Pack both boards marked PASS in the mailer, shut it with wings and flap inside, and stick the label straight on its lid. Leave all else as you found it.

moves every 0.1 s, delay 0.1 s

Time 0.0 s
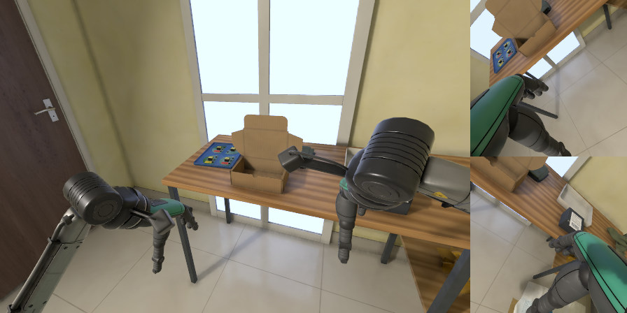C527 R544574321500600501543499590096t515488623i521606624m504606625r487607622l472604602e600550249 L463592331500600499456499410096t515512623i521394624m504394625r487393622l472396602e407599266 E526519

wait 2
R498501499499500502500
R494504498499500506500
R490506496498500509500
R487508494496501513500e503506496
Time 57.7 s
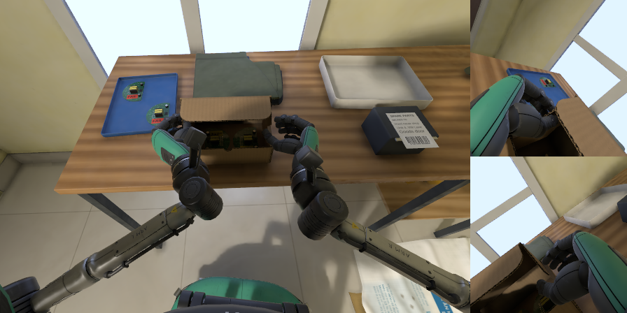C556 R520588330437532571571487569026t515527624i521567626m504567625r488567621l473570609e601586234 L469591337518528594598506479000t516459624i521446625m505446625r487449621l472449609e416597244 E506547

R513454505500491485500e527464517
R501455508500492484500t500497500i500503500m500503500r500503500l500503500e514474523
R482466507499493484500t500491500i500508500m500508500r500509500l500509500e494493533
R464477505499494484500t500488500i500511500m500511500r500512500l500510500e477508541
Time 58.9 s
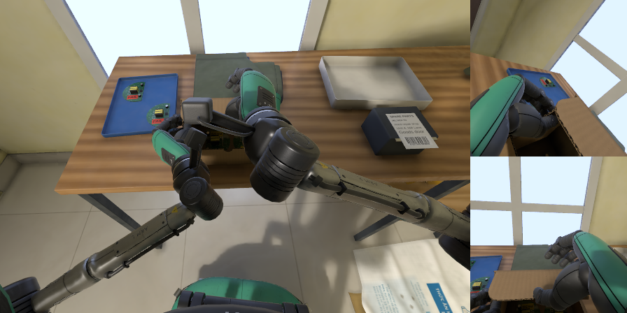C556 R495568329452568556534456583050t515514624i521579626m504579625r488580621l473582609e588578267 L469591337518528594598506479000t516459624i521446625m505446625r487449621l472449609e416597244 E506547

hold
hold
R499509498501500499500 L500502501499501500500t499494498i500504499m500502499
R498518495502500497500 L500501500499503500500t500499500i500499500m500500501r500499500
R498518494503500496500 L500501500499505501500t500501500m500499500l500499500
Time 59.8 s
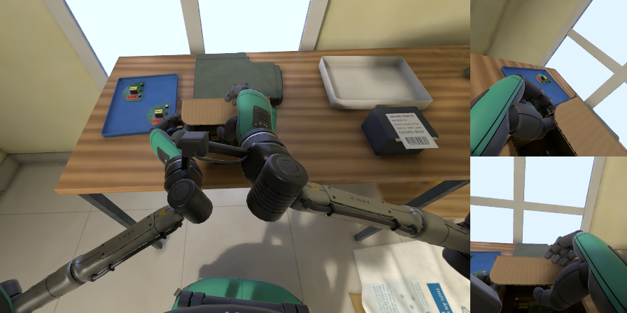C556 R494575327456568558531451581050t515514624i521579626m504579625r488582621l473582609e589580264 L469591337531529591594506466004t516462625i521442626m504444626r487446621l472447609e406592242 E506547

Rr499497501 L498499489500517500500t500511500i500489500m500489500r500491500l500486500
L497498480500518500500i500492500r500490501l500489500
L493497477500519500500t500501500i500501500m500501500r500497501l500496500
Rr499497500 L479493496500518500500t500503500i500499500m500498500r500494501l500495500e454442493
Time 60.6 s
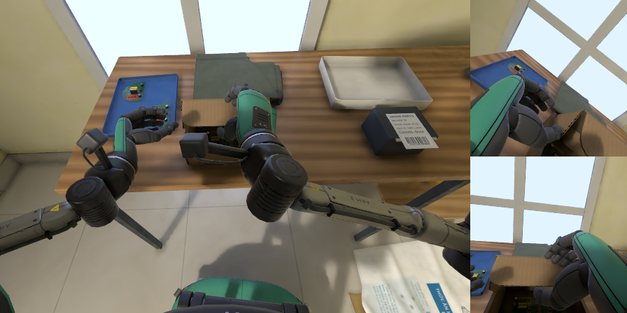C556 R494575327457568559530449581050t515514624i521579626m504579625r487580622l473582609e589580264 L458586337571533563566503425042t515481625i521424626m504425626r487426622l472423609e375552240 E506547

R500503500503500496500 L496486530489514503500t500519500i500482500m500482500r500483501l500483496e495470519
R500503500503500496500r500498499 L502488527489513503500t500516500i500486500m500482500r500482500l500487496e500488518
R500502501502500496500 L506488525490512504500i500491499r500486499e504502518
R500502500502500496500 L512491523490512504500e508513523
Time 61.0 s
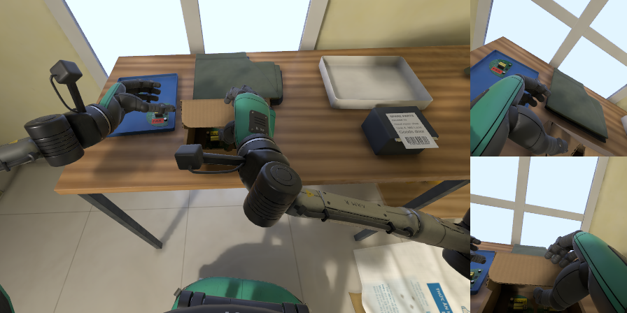C556 R494576327461568562527444578050t515514624i521579626m504579625r487579622l473582609e589580265 L457582347579543543551492414081t515502625i521405626m504406626r487408623l472404606e374544246 E506547

R500502500503500496500 L518492521489513504500e513520529
R500502500503500496500 L525494519487514505500e519525535
R500502500502500496500r500499500 L530495517487515505500
R500502500501499497500r500500501 L533497515487515505500
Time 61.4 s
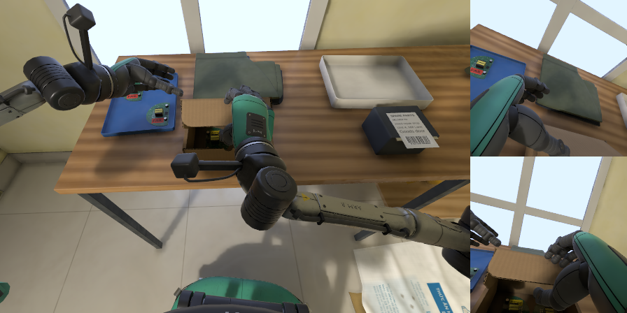C556 R494577327466568565523439576050t515514624i521579626m504579625r488578621l473582609e588579265 L464578356583553520535480408090t515506625i521401625m504400626r487400622l472401605e379552258 E506547

L536499513487514505500
R500501500500500500500r500500501 L539502511487513505500
L541506509487512505500
R500500501r499501500 L542509506487512506500
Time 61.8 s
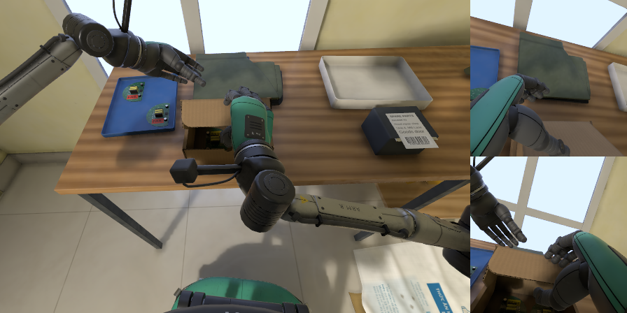C556 R494577327467568566521437575050t515514624i521579626m504579625r488579622l473582609e588579265 L479578361580559491516464408090t515506625i521401625m504400626r487400622l472401605e394560277 E506547

L543513504488512506500
L539515502489510506500
L532516500491508505500
L519511499495505503500
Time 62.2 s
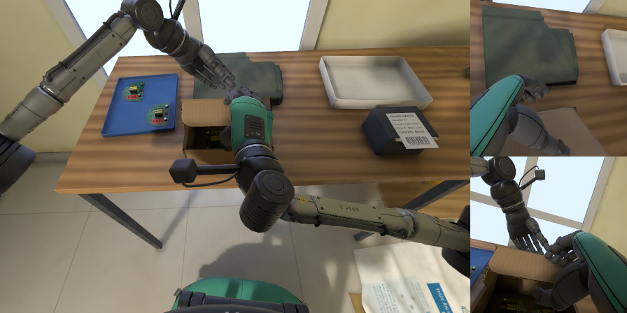C556 R494577327467568566521438575050t515514624i521579626m504579625r487580622l473582609e588579265 L499585362570561464503446416090t515506625i521401625m504400626r487400622l472401605e416560293 E506547

L507504499
hold
L499500500500499500500
Rr500499500
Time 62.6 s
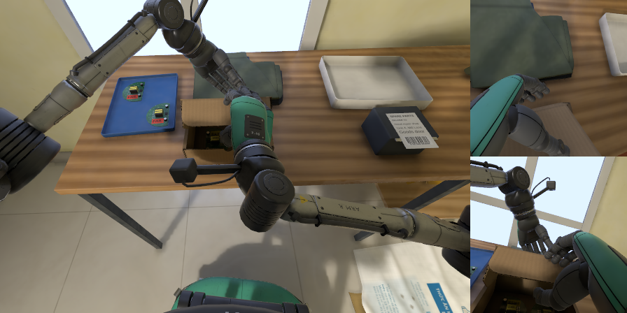C556 R494577327467568566521438575050t515514624i521579626m504579625r487580622l473582609e588579265 L502587362568562460502444417090t515506625i521401625m504400626r487400622l472401605e418560294 E506547

hold
hold
R500502499501500500500r500499500 L499508500
R501503498501500499500 L498516499
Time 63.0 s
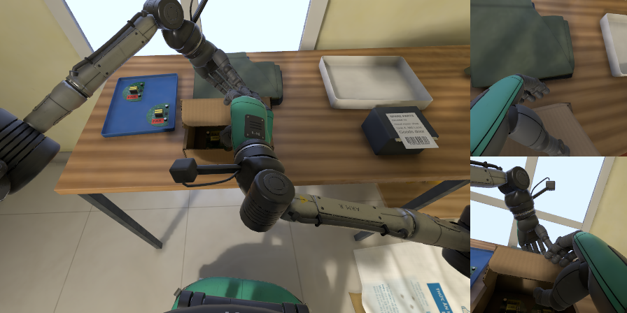C556 R494577327467568566521437575050t515514624i521579626m504579625r487580622l473582609e588579265 L502587362568561460502444417090t515506625i521401625m504400626r487400622l472401605e418560294 E506547

R501506495501500498500r500498500e502499500 L499516496
R500510493502500497500t500501501i500499500r500497500l500499500 L500511495
R500512492502500497500m500499500 L500508494
R500512491502500498500t500502500i500498500m500498500r500497500l500498500 L500505494
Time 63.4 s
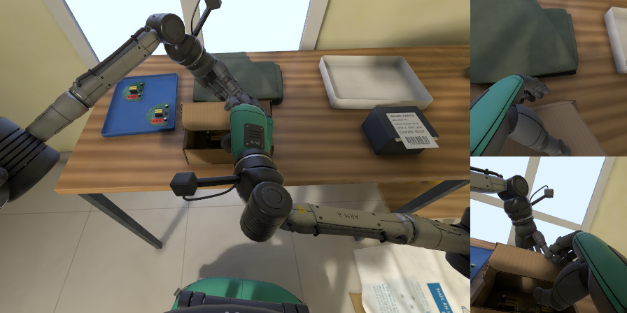C556 R495581325470567568518434573049t515515625i521579626m504579625r488580622l473581609e589580264 L501593359568561460502443418091t516506625i521401625m504400626r487400622l472401605e416563292 E506547

R500512491502500498500t500505499i500497499 L500504495
R500513491501500497500t501512498i500493499m500496499r500496500l500497500 L500504495t499500499
R501514492501500497500t501520496i500490498m500494498r500496500 L500505495
R501514492502500498500t501519496i500490499m500494499r500492500l500494500 L500505496
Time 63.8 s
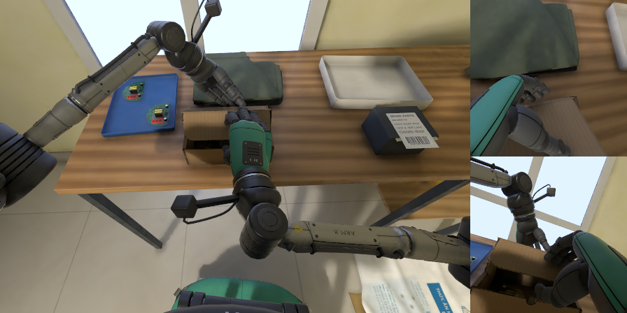C556 R495585321473566570516432571037t515523623i521574625m504576625r488579622l473579609e589581262 L501595358568561460502444417090t516505625i521401625m504400626r487400622l472401605e415564291 E506547

R500512494501500499500t502522494i500487498m500492499 Lt499500500
R500511497i500490498m500492499e500500499
R500512503t499483505i500506502m500501502
R500512508m500504502r500498500
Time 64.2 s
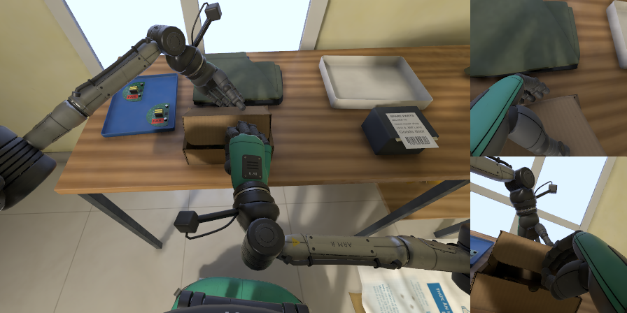C556 R495591320474565571515430570006t517543619i521561623m504567624r488573622l473574609e590582261 L501596357568561460502444417090t515506624i521401625m504400626r487400622l472401605e415565290 E506547

R500511511t498479505r500498500
R500509514
R499506516500500500500i500501500r499499500
R499503516r499500500
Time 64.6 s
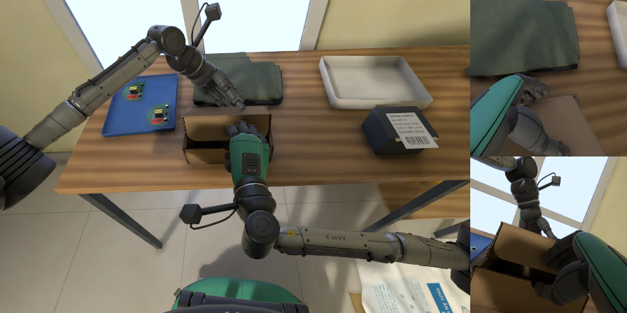C556 R495595325474566571515430570033t515522624i521571625m504569625r488571622l473574609e589582261 L501596357568561460502444417090t516505624i521401625m504400626r487400622l472401605e415565290 E506547

R500501510m500503501r500501500
Rm500504501 L501501498t498501500r500502500
Rm500505501
Lt497501500
Rm500506501 Lr500503501
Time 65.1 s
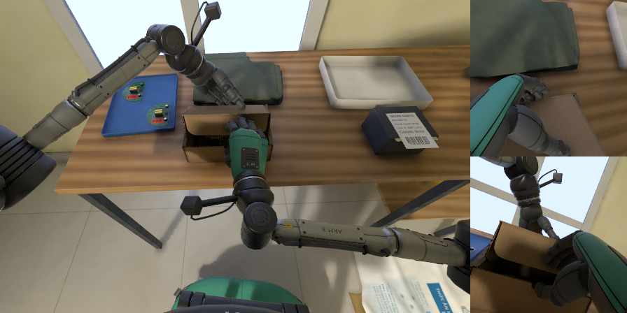C556 R495595327474565571515430570033t515522624i521571625m504568625r488572622l473574609e589582262 L501596357568561460502444417090t516505625i521401625m504400626r488398621l472400604e415565290 E506547

R500506500 L501502497503500500500l501501501e494499497
R500513497m500507501 L501504494508500500500
R501514496 L500505493510500501500t496501499r500503501l501503501
R501511496m500504501e501500499 L500506493510500501500r500503501
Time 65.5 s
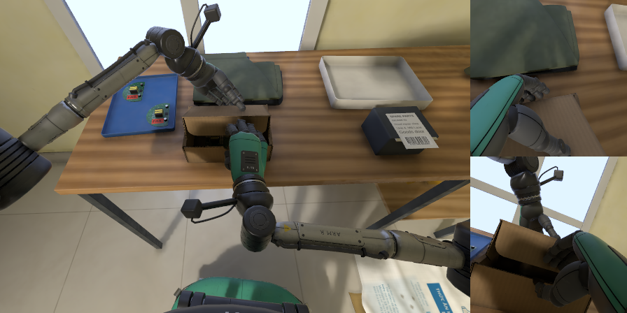C556 R495599326474565571515430570035t515522624i521571625m504572625r488572622l473574609e588583260 L501597356568564465502450413090t517505625i521401625m504400626r488399622l473400605e412565288 E506547

R501507496 L501507493510500500500t495501499r500503500l499502501
R501502495t500501500i500499500r500499500l500499500 L501508493511500500500t494500499
R515499491501500498500m500502501r500497500l500497500 L501509493511500500500l498500500
R536496489503501496500t501510498i500494499m500499500 L501511493511499501500t492499500r500499500l497499500
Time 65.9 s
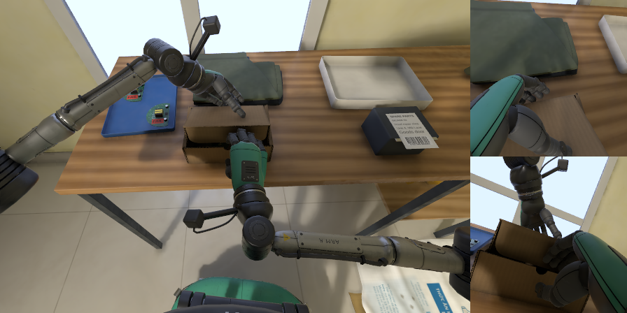C556 R496601323474565571515430570033t515522624i521571625m504570625r488571622l473573609e591583258 L501598355568569475502464407092t518507624i521401625m504400626r488402622l474402606e407567284 E506547

R550496491503501496500t502521495i500489498m500496499e542479481 L502512494512499501500t491498500
R554497494502501496500t503528491i500485496m500492498e544472479 L502512495512500500500r500498500l495499500
R554497496502501496500t499494502i500503501m500499501e541469476 L500512496509500499500l496500500
R553498497503501497500e537467473 L500514497505500499500t497496500
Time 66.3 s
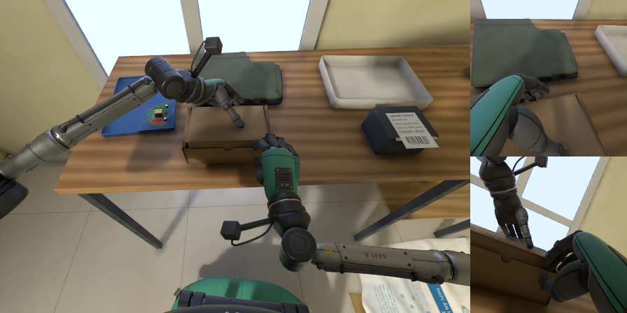C556 R514600320479564574512427567008t517541620i521560623m505567624r488569622l473571609e604575252 L501601354567573487503479402093t513508624i521401625m504400626r488401622l473400605e405569281 E506547

R553498497503501497500 L500514497502500500500t498496501
R553498498503501496500 Lt497495501l495501501
R553498498502501496500 L500503498t497494501
R554498499502501497500 L500491500t498494501
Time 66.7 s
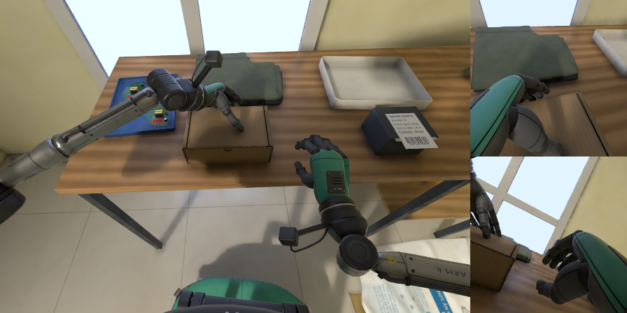C556 R538599319483562577509424564027t515526625i521568626m504569626r488569622l473571609e619561239 L501603354566574491502486401093t514508624i521401625m504400626r488400622l474399604e404570280 E506547

R554497498503501497500 L493476502499504498500l495502501
R553497497503501496500 L485465503500512499500t502500500l500501500
R552498497503501496500 L485472501500512499500t503502500l503500500
R553498498503501496500 Lt503503500
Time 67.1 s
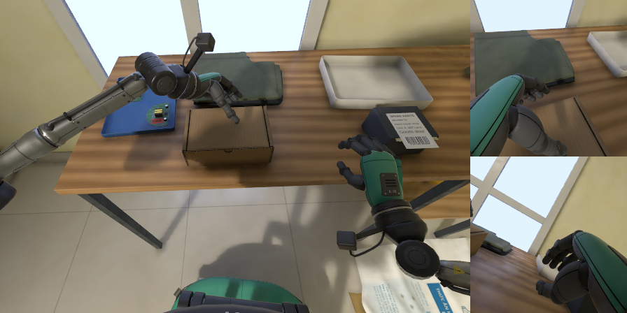C556 R561598318487560579506421561028t515526625i521568626m504569626r488569622l473571609e626545226 L498595354565574484494484401087t512503625i521401625m504400626r488400622l469401605e402566281 E506547

R554498498503501496500 L499497500
R554498498503501496500
R553498498503501496500
R552498498503502496500
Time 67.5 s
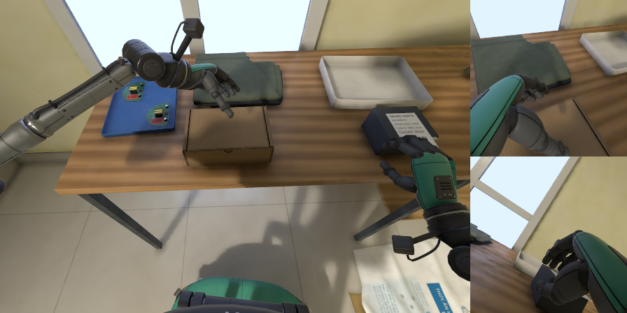C556 R585597317492557582502418557028t515526625i521568626m504569626r488569622l473571609e628533217 L496591354565573481489484402090t515506625i521401625m504400626r488400622l472401605e401564281 E506547

R546498498503502496500
R538499498503501497500
R523499499
R509499500
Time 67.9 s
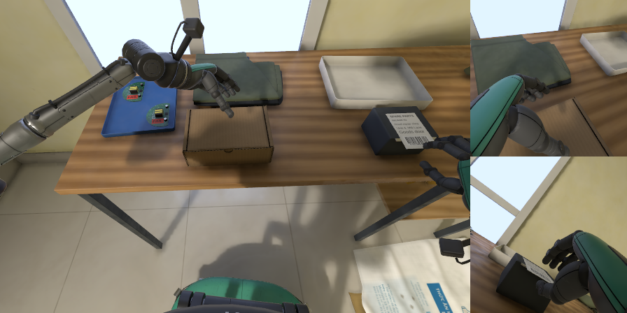C556 R605596317496553584498415553028t515526625i521568626m504569626r488569622l473571609e628528213 L496591354565573481489484402090t515506625i521401625m504400626r488400622l472401605e401564281 E506547

R501500500500501499500
R500500500
R500500500500500500500
hold
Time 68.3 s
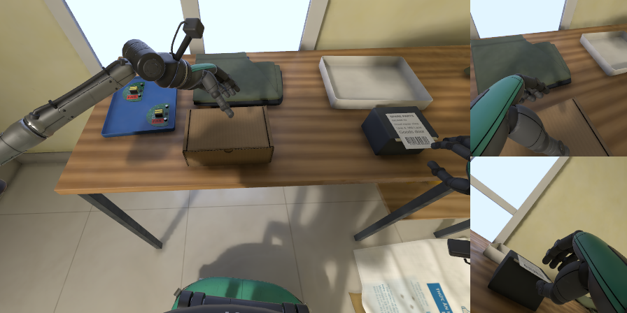C556 R607596317497553585498415553028t515526625i521568626m504569626r488569622l473571609e628528213 L496591354565573481489484402090t515506625i521401625m504400626r488400622l472401605e401564281 E506547

hold
R500503507
R500508516t500503500i500498500m500498500r500499500l500499500
R500508521t500506500i500494500m500494500r500495500l500495500
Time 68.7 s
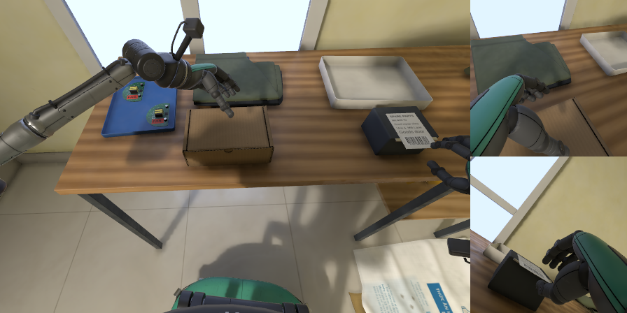C556 R607597318497553585498415553028t515526625i521568626m504569626r488569622l473571609e628529214 L496591354565573481489484402090t515506625i521401625m504400626r488400622l472401605e401564281 E506547

R500504520t500503500i500499500m500499500r500493500l500494500
R500501515t501507498i500496499m500498499r500493500l500493500
R500500509t500503500i500496500m499496500r500498500l500498500
R500500505t500504500i500495500m500494500r500495500l500495500
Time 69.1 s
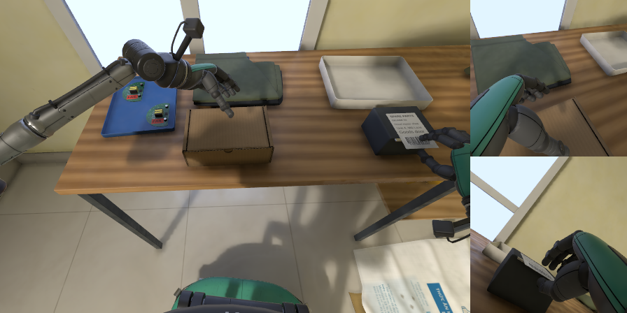C556 R607599327497553585498415553018t515532624i521564625m504565625r488562622l473564609e628535218 L496591354565573481489484402090t515506625i521401625m504400626r488400622l472401605e401564281 E506547

Ri500496500m500495500r500495500l500495500
Rt500504500i500494500m500494500r500495500
Rt500504500m500494500r500495500l500495500
Rt500504500i500495500m500494500r500495500l500495500
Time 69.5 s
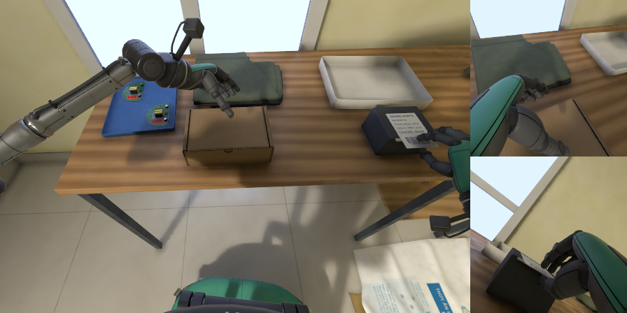C556 R607599328497553585498415553007t515536624i521558626m504558626r488557622l473559609e628535219 L496591354565573481489484402090t515506625i521401625m504400626r488400622l472401605e401564281 E506547

Rt500504500i500494500m500494500r500495500l500495500
Rt500504500l500496500
Rt500503499i500498499m500498499r500495500l500495500
R500500500t501510496i500496497m500497497
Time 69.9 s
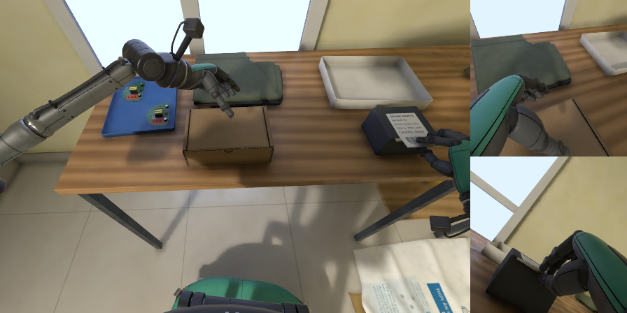C556 R607599327497553585498415553001t515537625i521553626m504553627r488552622l473553609e628535219 L496591354565573481489484402090t515506625i521401625m504400626r488400622l472401605e401564281 E506547

R500500499t502517493i499493496m500496497r500497499
Rt502518493i499492496r501496498
Ri499492497m501496498
Rt502515494m501495498
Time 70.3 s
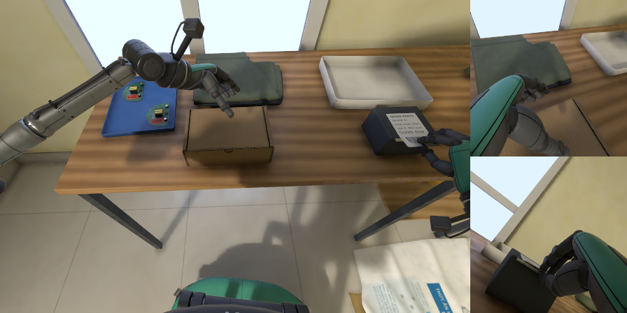C556 R607599327497553585498415553000t515540624i521552625m504553625r487551622l473550609e628535219 L496591354565573481489484402090t515506625i521401625m504400626r488400622l472401605e401564281 E506547

hold
R499500498 L498500500501502501500t500497500i500505501m500503500r500504500l500503501
R500498497501500500500 L494499500504508504500t500491500i500511501m500508500r500509500l500508503
R500495494502500501500 L490499499507513506500t500489500i500513500m500511500r500512500l500508503
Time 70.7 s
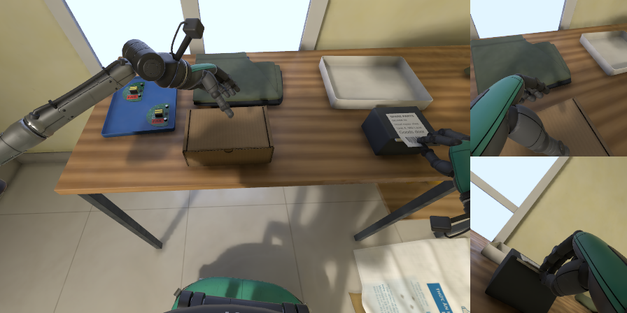C556 R607599327497553585498415553000t515540624i520552625m504553625r487551622l473550609e628535219 L496591354565574481488485402089t515505625i521402625m504401626r488401622l472401605e401564281 E506547

R500492491504500501500 L489499499508515506500t500490500i500510500m500511500r500512500l500507503
R500487491507500501500 L489498499509515507500t500490500i500509500m500511500r499512500l500510502
R500480493512500501500 L489498499509515507500t500490500i500511500m500512500r499512500l500514501
R498473496515500500500 L489499500508515507500t500491500i500511500m500512500r500512500e496492502
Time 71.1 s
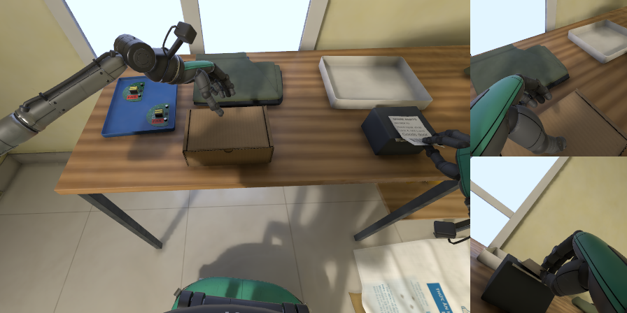C556 R607594324497545589498411545000t516542623i520553625m505552625r488547621l473550609e628533217 L491591354551583478466495406059t515491625i521418626m504416626r487418622l472415610e399561281 E506547

R492468500514500500500t501512496 L489499500507515506500t500491500i500512500m500513500r500512500l500509499
R482469505511499501500 L489499499508515506500t500491500i500506500m500512500r500511500l500510500
R467480507 L488499499508515507500t500490500i500507500m500506500r500505500l500505500
R455491508500500500500 L488499499508515507500t500499499i500503499m500502499r500503500l500505500
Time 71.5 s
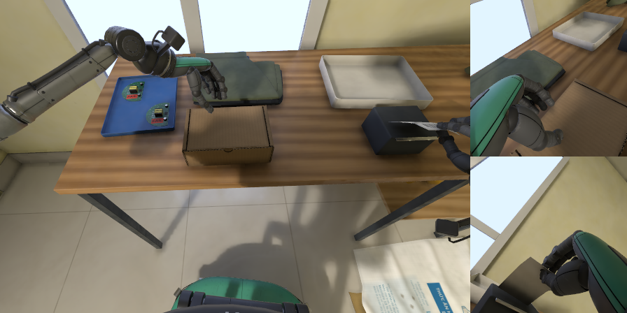C556 R603582324496529596499404529000t516542623i520553625m505552625r488547621l473550609e628532217 L486591354539589477448501414036t515481625i521430626m504430626r487431622l472427609e398559281 E506547

R451496508497500499500 L489499499508515507500t501491497i500509498m500504498
R449497508496500499500 L489499499508515507500t500497500i500502500m500502500
R449498508496500500500 L489499498508515507500l500501500
R449497508496499500500e497518521 L489499498508515507500t500499501
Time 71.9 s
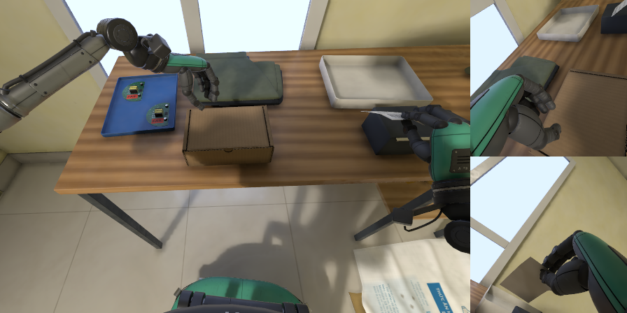C556 R583579328496532595498405532000t516542623i520553625m504552625r488547621l473550609e628538221 L480591353525595481430504429022t515473623i521437625m504435625r487434622l472431609e397557282 E506547

R449497508496499500500 L489499499508515506500t501492498i500504499m500503499
R449497508496499499500 L489500499508515506500t500499500i500499500m500501500
R449499508496500499500 L489500498507515507500i500499500
R450497508497500500500 L489499498507515507500t499503501m500499500
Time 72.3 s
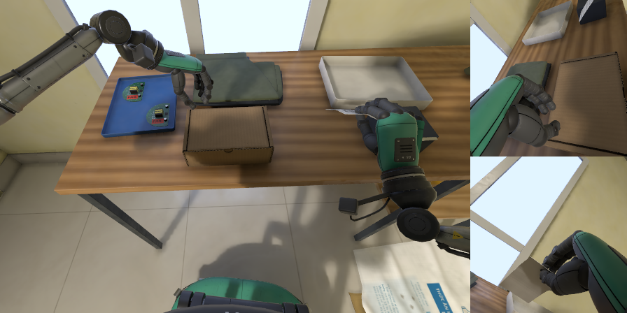C556 R561579331496538593497407538000t516542623i520553625m504552625r488547621l473550609e625548232 L475591353512599489415505447017t516469623i521437625m504436625r487434622l472432609e397556282 E506547

R450497508496499500500e482526534 L489500498508515507500m500499500
R449497508496499500500e478525536 L490500498507513506500
R449497508496500500500e473526536 L494500499504507503500
R450497507496500499500e469525535 L498499500501502501500
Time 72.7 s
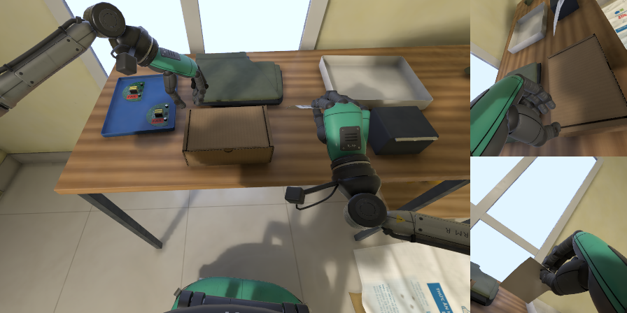C556 R538578335495543590497410543000t516542623i520553625m504552625r488547621l473550609e617560246 L470591353501600499406500467022t515472624i521435625m504435625r487434622l472432609e396555282 E506547

R450498507496499499500e466523533
R450497508497499500500e462521532
R449497508497500500500e458518531
R449498508496500500500e456516528
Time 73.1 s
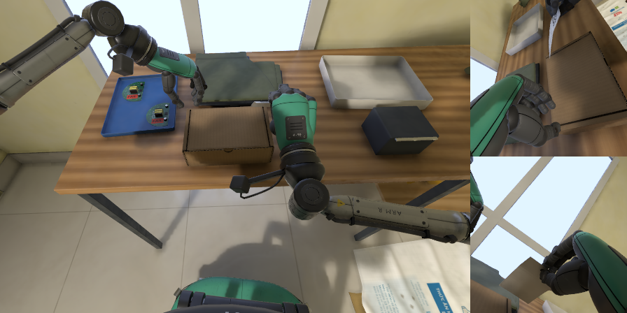C556 R516577338495548588496412548000t516542623i520553625m504552625r488547621l473550609e602570261 L469591353500600500405500469022t515472624i521435625m504435625r487434622l472432609e396554282 E506547

R449497508496499500500e455513525
R456497506497499499500e460509520
R476498503498500500500e477503510
R494499501e493500502
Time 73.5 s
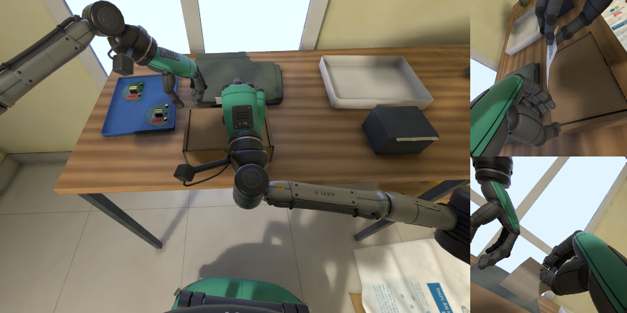C556 R494576341496553585495415552000t516542623i520553625m504552625r488547621l473550609e582576273 L470591353500600500405500469022t515472624i521435625m504435625r487434622l472432609e396554282 E506547

hold
R501500499
Rt501511496i500490496m500495497
hold
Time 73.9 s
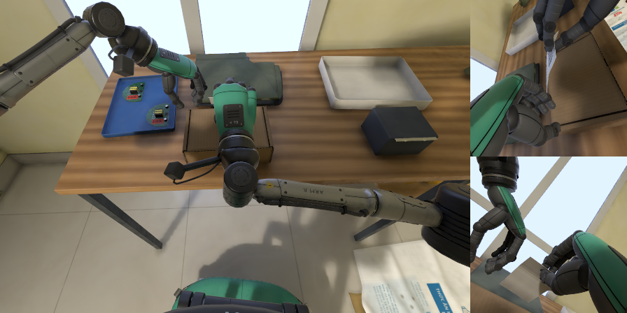C556 R493576342495553585496415553000t516542623i520553625m504552625r488547621l473550609e581576273 L469591353500600500405500469022t515472624i521435625m504435625r487434622l472432609e396555282 E506547

L499500500
hold
hold
R500510500500499497500
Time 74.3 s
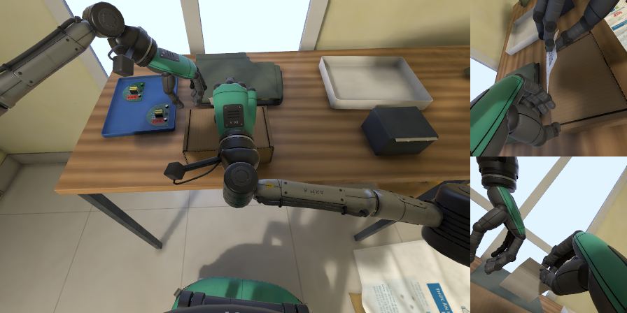C556 R493576342495553585496415553000t516542623i522553625m504552625r488547621l473550609e581576273 L469591353500600500405500469022t515472624i521435625m504435625r487434622l472432609e396555282 E506547

R500520498500499495500
R501521491
R501519485 L503499500
R500520483e501507493 L522500501
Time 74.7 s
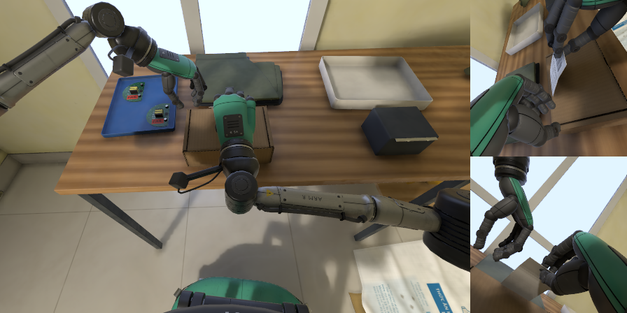C556 R494584339497553585492416553000t516542623i522553625m504552625r488547621l473550609e582579270 L469592353500600500405500469022t515472624i521435625m504435625r487434622l472432609e396555282 E506547

R500522484e501507494 L543501502
R502523488e500507493 L553504503
R502521492 L550508503
R500513496 L531515501
